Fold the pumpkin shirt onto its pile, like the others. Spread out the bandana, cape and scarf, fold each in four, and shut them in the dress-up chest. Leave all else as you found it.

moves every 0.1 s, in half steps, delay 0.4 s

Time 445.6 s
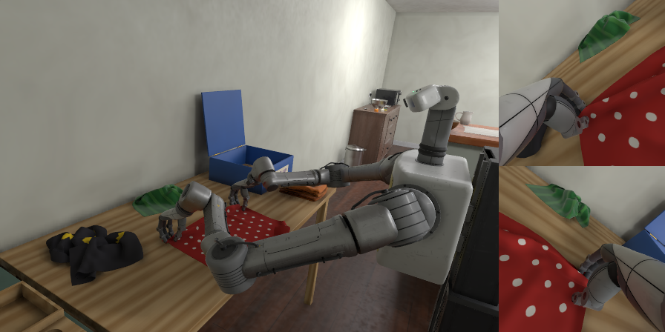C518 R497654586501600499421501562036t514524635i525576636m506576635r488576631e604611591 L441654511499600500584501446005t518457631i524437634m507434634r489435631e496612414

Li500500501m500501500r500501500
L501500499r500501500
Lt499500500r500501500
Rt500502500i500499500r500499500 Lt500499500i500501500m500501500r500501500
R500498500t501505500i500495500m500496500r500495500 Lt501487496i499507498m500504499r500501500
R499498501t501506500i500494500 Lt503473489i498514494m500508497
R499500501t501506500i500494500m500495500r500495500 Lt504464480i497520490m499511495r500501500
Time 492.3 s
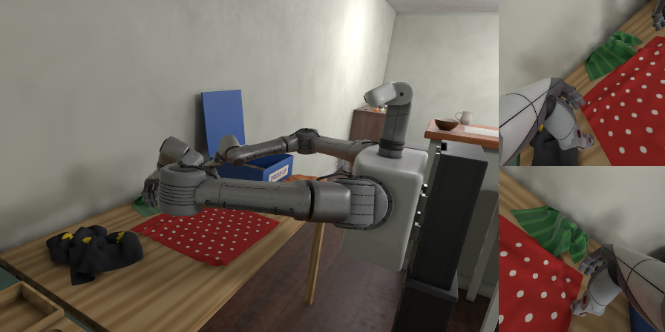C518 R461639601506600496415508551062t512512634i525590636m506590635r489591632e569578604 L428626518510599491579486440062t512489634i525410635m507410635r489409631e466569420

R500512503501500504500 L469542509506494508500
R499514501501500504500 L473542510507494510500
R499516501501500504500 L477536509506494508500
R499516501503500503500e497510494 L484530507504496507500
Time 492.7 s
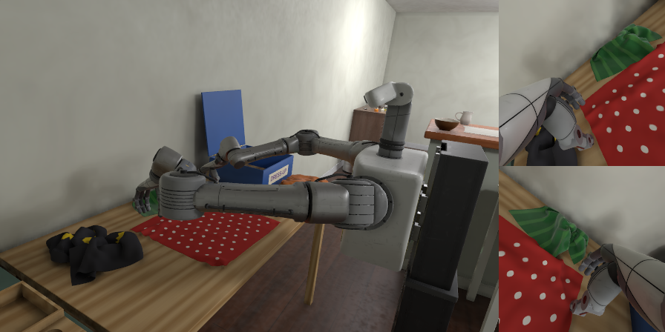C518 R461641602504600497414505551062t512512634i525590636m506590635r489591632e569579605 L420634521507600494582491444062t512489634i525410635m507410635r489409631e466574424

R500512503503500503500e491506494 L487522504504496507500
L496512501
L500504500
hold
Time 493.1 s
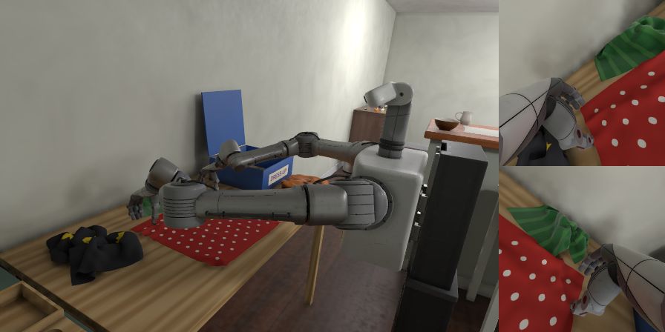C518 R460644602502600498414503551062t512512634i525590636m506590635r489591632e570582605 L413643523502600498585497447062t512489634i525410635m507410635r489409631e467581427

hold
R501504499 L503502500
R500510500 L501508501
R500514500 L501514501
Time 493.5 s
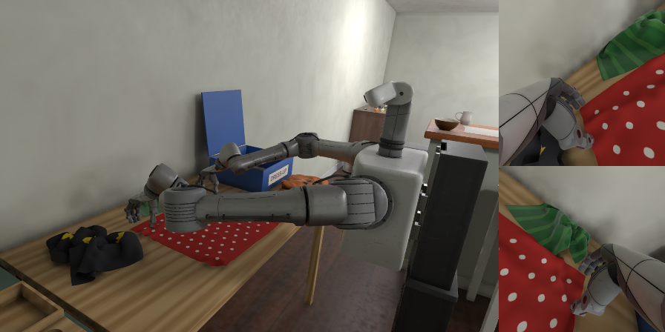C518 R460646603501600499414501551062t512512634i525590636m506590635r489591632e570582604 L411646524499600500586500449062t512489634i525410635m507410635r489409631e467583428

R500514500 L501516501
R499516499 L500518503
R499516499 L501516504
R500516497 L503514503
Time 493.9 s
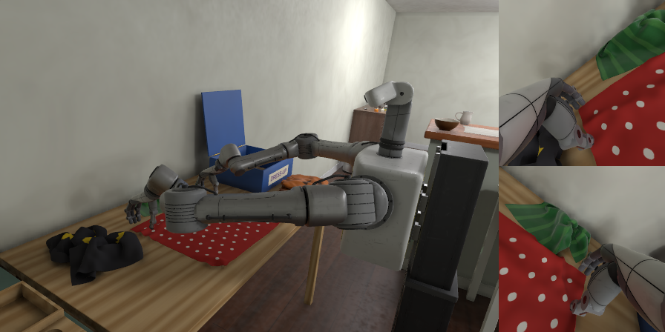C518 R459647603501600499414501551062t512512634i525590636m506590635r489591632e570583604 L411647524499600500586500449062t512489634i525410635m507410635r489409631e467584428

R501512499 L501510501
R501506499 L500506500
hold
hold
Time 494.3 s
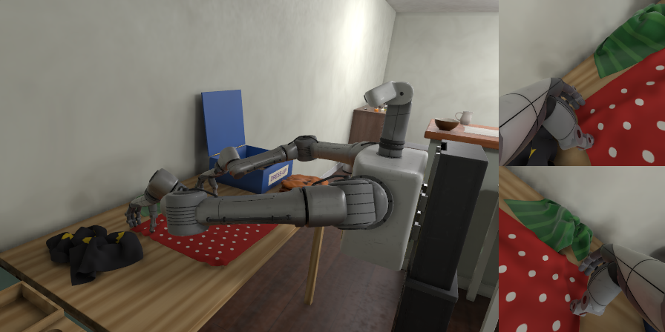C518 R459651603501600499414501551062t512512634i525590636m506590635r489591632e569585603 L411651525500600500586500449062t512489634i525410635m507410635r489409631e468587429

hold
L504498499
R501500499 L504500499
L501502499
R501500499 L501502499
L501502499
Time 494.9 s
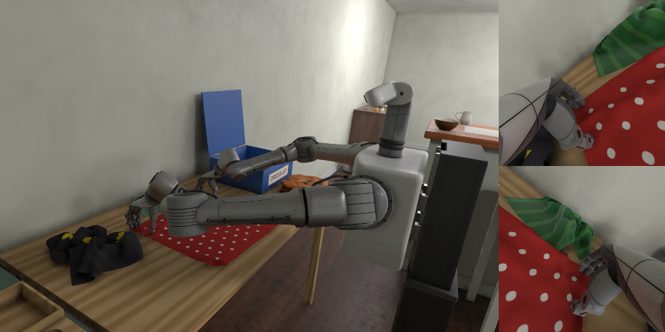C518 R459653603501600499414501551062t512512634i525590636m506590635r489591632e569587603 L411653525499600500586501449062t512489634i525410635m507410635r489409631e468588430

R503500500
R503500500 L503502500
R501502499 L503504500
hold
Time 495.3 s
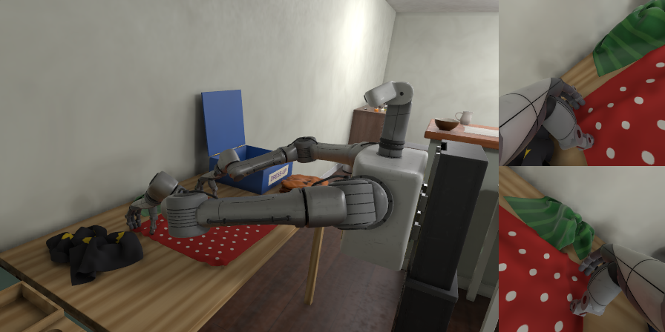C518 R459653603501600499414501551062t512512634i525590636m506590635r489591632e569587603 L411653525499600500586501449062t512489634i525410635m507410635r489409631e468588430

Rm500501500
hold
hold
R504500499t501503500i500497500m500496500r500497500 L506504497t501496500i500503500m500503500r500504500
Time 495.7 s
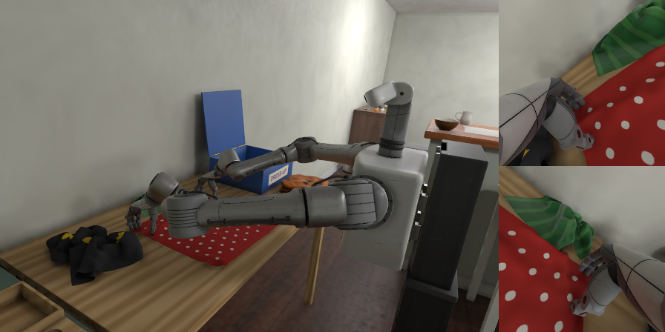C518 R459654603501600499414501551062t512512634i525590636m506590635r489591632e568587603 L411654525499600500586501449062t512489634i525410635m507410635r489409631e468589430

R507500496t501505500i500495500m500495500r500495500 L507504496t501494500i500505500m500505500r500505500
R507500496r500495500 L508504494r500505500
R507500496t501504500i500495500m500495500r500495500 L508504494t501495500i500505500m500505500r500505500
R507500496t501504500i500495500m500495500r500495500 L507504496t501496500i500505500m500504500r500505500
R507500496i500495500m500495500r500495500 L507504496t501496500i500505500m500504500r500505500
R507500496t501504500i500495500m500495500r500494500 L508504494i500505500m500504500r500505500
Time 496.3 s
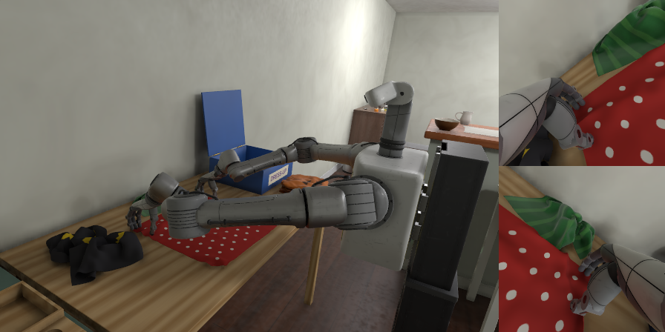C518 R459654603500600499414501551057t513514634i525588636m506587635r489588632e569587603 L411654525499600500586501449058t513486634i525412635m507412635r489412631e468589430

R507500496i500494500m500495500r500494500 L508504494t501496500i500505500m500504500r500505500
R507500496t501504500i500494500m500495500r500494500 L508504494i500505500m500504500r500505500
R507500496t501504500i500494500m500495500r500494500 L508504494t501497500i500505500m500504500r500505500
Ri500494500m500495500r500494500 Lt501497500i500505500m500504500r500505500
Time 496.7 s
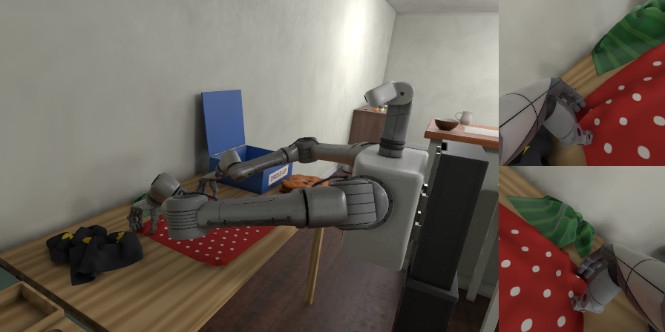C518 R460654602500600500414501551047t513519634i525583636m506581635r489582632e570588604 L412654525499600500586501449048t513481634i525416635m507418635r489418631e468589429

Rt501504500i500494500m500495500r500494500 Lt500497500i500505500m500504500r500505500
Ri500494500m500495500r500494500 Lt501497500i500505500m500504500r500505500
Rt501504500i500494499m500495500r500494500 Lt501497500i500505500m500504500r500505500
Rt501504500i500494499m500495500r500494500 Lt501496500i500505500m500504500r500505500
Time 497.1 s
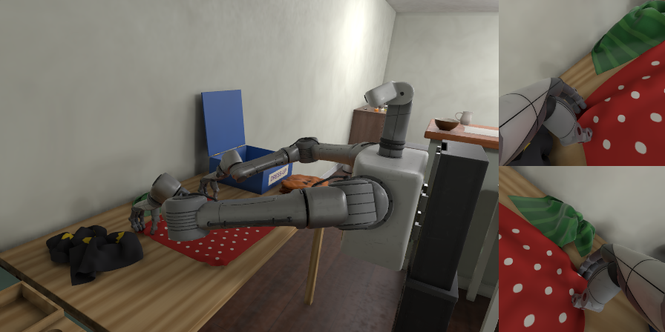C518 R461654601500600499414501551036t514523634i525576636m506575635r489574632e571588604 L413654524499600500586501449039t514477634i525421635m507423635r489425631e468589427

Rt501504500i500495500m500495500r500494500 Li500505500m500504500r500505500
Rt501504500m500496500r500494500 Lt501496500i500505500m500504500r500505500
Rt501504500i500496500m500496500r500494499 Li500506500m500504501r500505500
Rt501504500i500495500m500495500r500494499 L503506497t501496501i500506500m500504501r500505500
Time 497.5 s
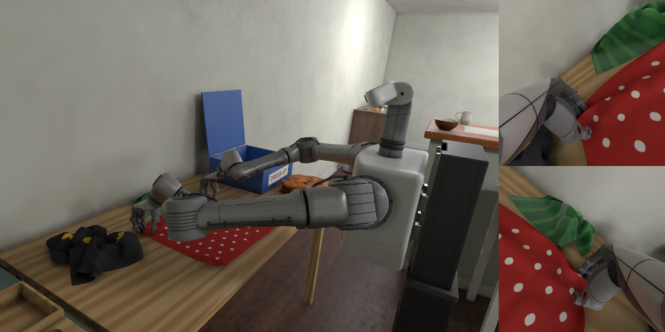C518 R461654601500600499414501551026t515527634i525569636m506569635r489567632e571588604 L413654524499600501586501449031t515474634i525425636m507428635r489431631e468589427

Rt501504500i500495500r500494500 Lt501496500i500506500m500505500r500505500
Rt501504500i500495500m500496500 Lt501496501i500506500m500506500r500505500
Rt501504500i500495500m500495500r500496500 Lt501494500i500506500m500506500r500505500
Rt501504500i500494500 Lt501495500i500506500m500505500r500505500
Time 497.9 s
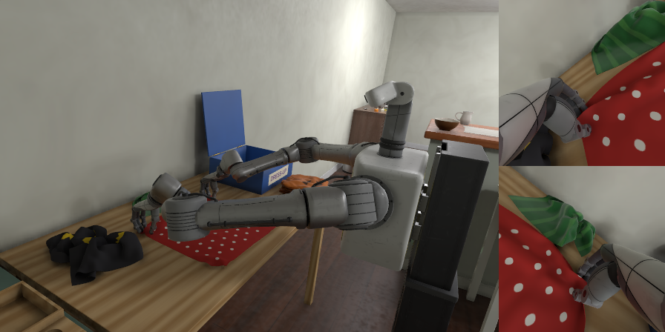C518 R461654601500600499414501551015t516532634i525564635m506563635r489559632e571588604 L413654524499600501586501449022t515470634i525431636m507433635r489437631e468589427

Rt501504500i500494499m500495500 Lt501493500i500507500m500506500r500505500
Rt501505500i500495499m500495500 Lt501494500i500507500m500506500
Rt501506500 Lt501494500i500507499m500506500
Rt501505500i499497499 Lt501492499i500506498m500502499
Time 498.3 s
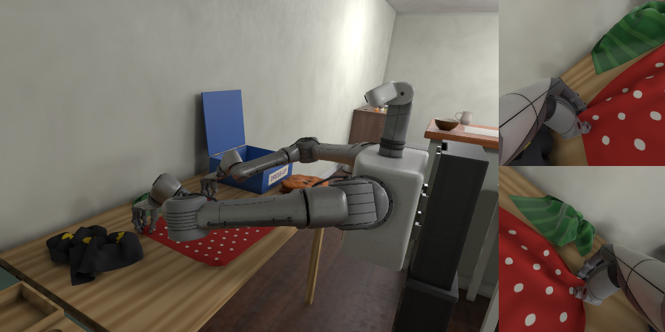C518 R461654601500600499414501551005t516537634i525558636m506558635r489553632e571588604 L413654524499600501586501449011t516465635i525438636m507439636r489444632e468589427

Rt502518494i497490496m500494497 Lt502486496i498508497m499505498
Rt504534484i494482491m499489494 Lt504470488i495517493m499510495
Rt506545475i492475487m499485492 Lt506457477i492526487m499515492
Rt506543476 Lt507454474i493528485m499516491
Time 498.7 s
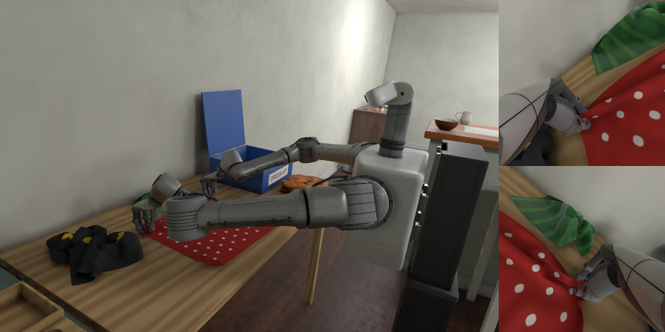C518 R461654601501600499414501551000t517539635i526554636m506553636r489551631e571588604 L413653524499600500586501449002t516462636i525444636m507444636r489448632e468589427

Rt506542476 Lt507454475
Rt506543476 Lt506456475i493526486m502510494
Rt506543476 Lt506457475
Rt506543476 Lt506457475
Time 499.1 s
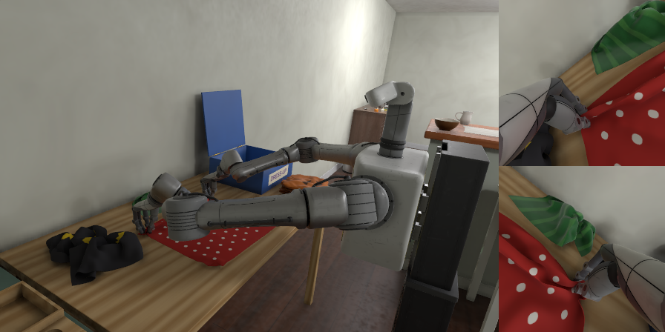C518 R461654601501600499414501551000t517541635i526552635m505552636r489551631e571588604 L414654524499600500586501449000t517459635i525445636m503447635r489449631e468589428

Rt506543476 Lt506457475
Rt506543476 Lt506457475
R501500499t506543476 L503504497t506457475
R506492497t506543476 L506496497t506457475
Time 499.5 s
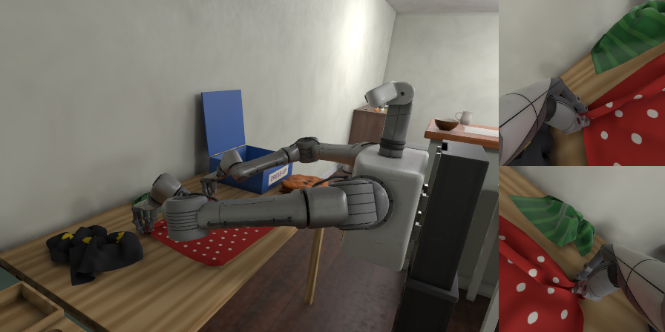C518 R461654601501600499414501551000t517541635i526552635m506552636r489551631e571588604 L413654524499600500586501449000t517457635i526445636m507448635r489449631e468589427

R508482494t506543476 L508486494t506457475
R513470493t506543476 L514472491t506457475i492527486
R517460491t506543476 L517462489501500499500t506457475
R521456487t506543476 L521458487t506457475
R523456486t506543476 L523456486499502499500t506457476
R525456486500502500500t506543476 L524456484t506457475
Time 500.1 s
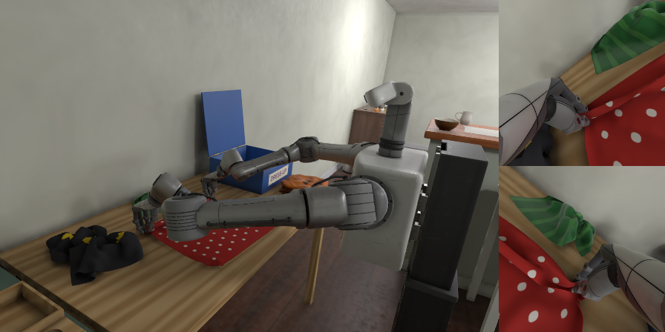C518 R462652601501600499414501551000t517541635i526552635m506552636r489551631e571587605 L414653523499600500586500449000t517457635i526445636m507448635r489449631e468588427

R527460484t506543476e513474510 L525460486t506457475e497472486
R528464483500500500500t506543476 L527464484t506457475
R530464481t506543476 L530464481t506457475
R532464481500498500500t506543476 L531464480t506457475
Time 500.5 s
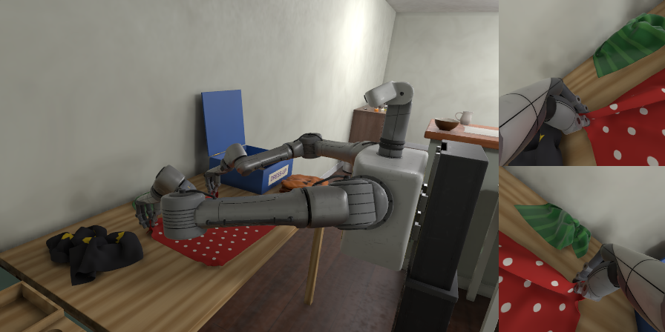C518 R466644599500600500414500551000t517541635i526552635m506552636r489551631e575583607 L418645521500600500586500449000t517457635i526445636m507448635r489449631e467584422

R534466480t506543476 L532466479500502497500t506457475
R537468477t506543476 L535466479t506457475
R539468477500498497500t506543476 L535466479500502500500t506457475
R541470476t506543476 L537470477t506457475
